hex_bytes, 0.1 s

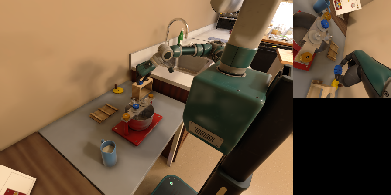R -10 421 759, -27 90 34, -79 0 -61, 13, tips 19 27 124, 20 65 126, 6 45 63, -10 43 56, -22 42 51. Base. Camera 627, 4 58 81, 100 -7 0

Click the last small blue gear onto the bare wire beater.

87C8557C378A7FB720FFF800800800800800800800800800800800800800800800800800800
